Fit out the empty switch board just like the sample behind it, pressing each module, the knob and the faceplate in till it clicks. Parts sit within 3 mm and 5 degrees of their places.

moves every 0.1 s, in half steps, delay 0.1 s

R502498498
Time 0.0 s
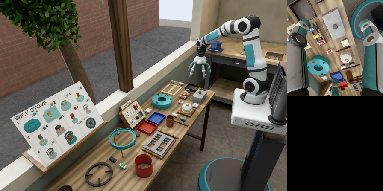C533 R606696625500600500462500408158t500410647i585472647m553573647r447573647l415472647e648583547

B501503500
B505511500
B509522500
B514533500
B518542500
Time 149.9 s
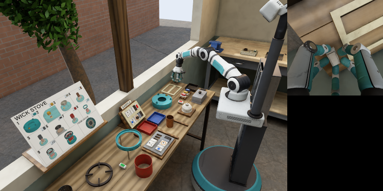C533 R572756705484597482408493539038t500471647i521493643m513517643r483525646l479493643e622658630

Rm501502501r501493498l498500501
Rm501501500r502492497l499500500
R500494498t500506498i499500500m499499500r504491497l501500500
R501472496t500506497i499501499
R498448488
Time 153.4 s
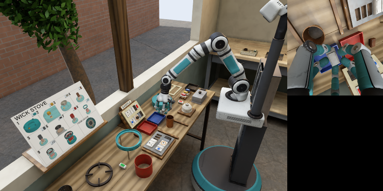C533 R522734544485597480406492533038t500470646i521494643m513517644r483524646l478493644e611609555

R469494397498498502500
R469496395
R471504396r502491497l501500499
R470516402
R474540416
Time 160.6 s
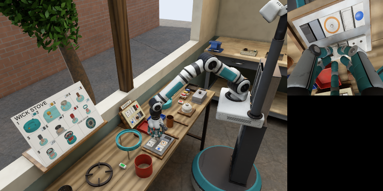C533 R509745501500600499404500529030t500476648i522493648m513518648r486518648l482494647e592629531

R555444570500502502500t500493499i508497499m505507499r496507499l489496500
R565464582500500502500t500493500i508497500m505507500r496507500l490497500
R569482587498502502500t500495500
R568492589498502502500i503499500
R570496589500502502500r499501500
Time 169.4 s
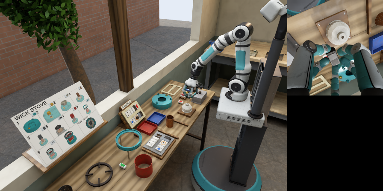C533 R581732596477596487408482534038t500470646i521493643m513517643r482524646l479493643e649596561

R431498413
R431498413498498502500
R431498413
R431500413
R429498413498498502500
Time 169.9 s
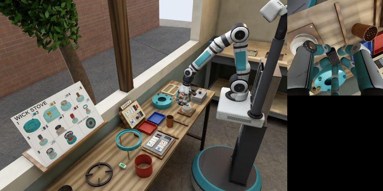C533 R563732571477596486407483533038t500470646i521493643m513517643r482524646l479493643e643597558

R429498413
R431498413
R431498413
R431498413498498502500
R431498413
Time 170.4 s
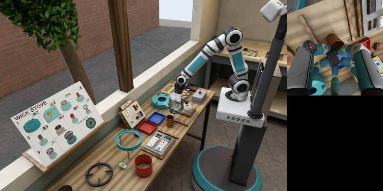C533 R542732544477596485407483532038t500470646i521493643m513517643r482524646l479493643e630600554

R431498413
R433500414500498502500r502492497l502500499
R433502414
R433510416
R437524418498498502500
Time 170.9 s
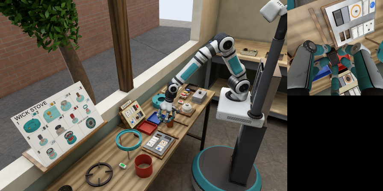C533 R525732522477596485407482531038t500470646i521493643m513517643r482524646l479493643e616606546

R447546430
R460562447
R479562470
R493552491
R502528500
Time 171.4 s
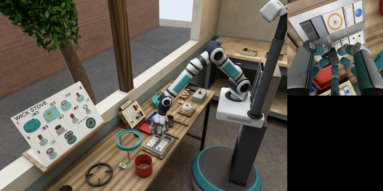C533 R512747504477596484406483530038t500470646i521493643m513517643r482524646l479493643e600619537

R502508502
hold
hold
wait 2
R504496503
hold
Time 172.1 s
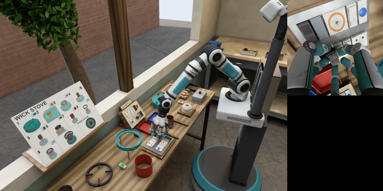C533 R512750505477596484406482530038t500470646i521493643m513517643r482524646l479493643e598621536

R504496503
Rr503493497
hold
hold
R504502501
R504506501500498500500
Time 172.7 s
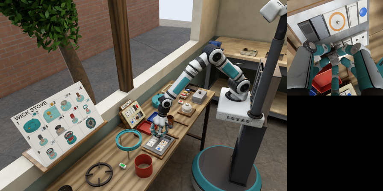C533 R512749505477596484406482530038t500470646i521493643m513517643r482524646l479493643e599620536

R504508501
R502504500
R502504500
R502504500
R502504500
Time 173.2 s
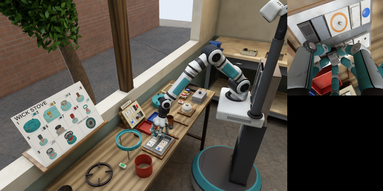C533 R512752505477596484406482529038t500470646i521493643m513517643r482524646l479493643e598621536

hold
R504502501
hold
R502500500
hold
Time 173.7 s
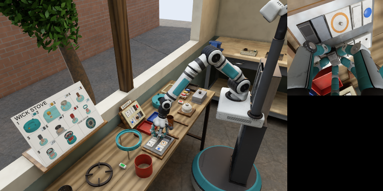C533 R512752505477596484406482530038t500471646i521493643m513517643r482525646l479493643e597622536

Rt500504499r502494499l501501499
Rt500501500r501498500
Rt500499500r500501500l499500500
Ri501500500m501501500
Ri502499500r499500499l499499500
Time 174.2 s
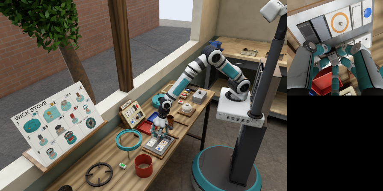C533 R512752505477596484406482529039t500469646i521493643m513517643r482526646l479493643e597622536

Rt500499500m501502500r499501500l499499500
Rt500498500i503499500m501502500r498501500l498499500
Rm501502500
R502496502r499500500
R504486503i504499502m503504502l496499502
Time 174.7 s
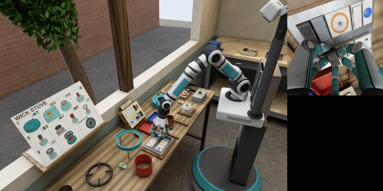C533 R512753505477596484406482529044t500467646i524492643m514519643r480527646l477492643e597622536

R504474501t500501500i505499504m504505504r500500501l495499504
R502472500505500493500t500505500i501500503m501501503r503497500l499500503
R502478502511500484500t500508500i496501502m497496502r505494500l504502502
R502488502514500478500t500510500i491503500m494492500r506492500l508503500
R502494502514500478500t500511500i490503500m493491500r507491500l510504500
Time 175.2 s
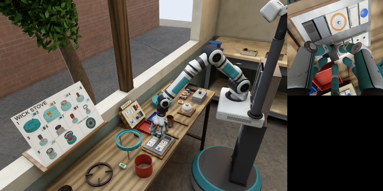C533 R512748505485598489405488529038t500473646i525492647m515521647r483523646l475492647e598621535

R503496505514500480500t500510500i495502500m497496500r507491500l505502500
R503496505513500482500t500505500i495502500m497496500r503496500l505502500
R504498503508500489500t500503500i496501500m498497500r503496500l504501500
R502500500503500496500t500502499i495501498m497496498r502497498l505501498
Rt500506497i491503495m495493495r505493495l509503495
